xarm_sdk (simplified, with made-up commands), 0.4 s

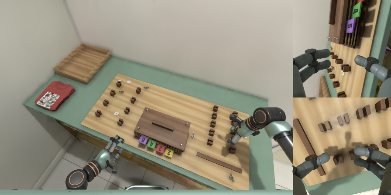R 394 -429 932, 7 10 -99, 78 -63 -1, 43, tips 0 -31 131, 12 29 131, -12 29 131. L 346 117 947, 73 -57 -38, -41 8 -91, 43, tips 0 31 131, 12 -29 131, -12 -28 130. Base. Head 0 54. Camera 124 -1 1641, 58 0 -81, 0 -100 0
right.set_servo_cartesian([393.7, -429.2, 932.1, -179.2, -6.9, 51.1])
right.set_gripper_position(289)
right.move_thumb(0.0, -31.2, 131.4)
right.move_index(11.5, 28.5, 130.5)
right.move_middle(-11.5, 29.0, 130.8)
left.set_servo_cartesian([345.9, 116.6, 946.6, -112.9, -10.1, -123.9])
left.set_gripper_position(289)
left.move_thumb(0.0, 31.4, 131.3)
left.move_index(11.5, -28.9, 130.8)
left.move_middle(-11.5, -28.4, 130.5)
base.move(0.0, 0.0, 0.0)
head.move(0.0, 54.4)

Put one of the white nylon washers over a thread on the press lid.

right.set_servo_cartesian([403.4, -469.7, 914.0, -179.4, -4.9, 46.5])
right.set_gripper_position(281)
right.move_thumb(0.0, -31.4, 129.3)
right.move_index(11.5, 27.5, 130.5)
right.move_middle(-11.5, 28.0, 130.8)
left.set_servo_cartesian([346.0, 116.7, 946.5, -112.9, -10.2, -123.9])
left.set_gripper_position(279)
left.move_thumb(0.0, 30.7, 129.2)
left.move_index(11.5, -27.9, 130.8)
left.move_middle(-11.5, -27.4, 130.4)
base.move(-0.1, -0.1, 0.0)
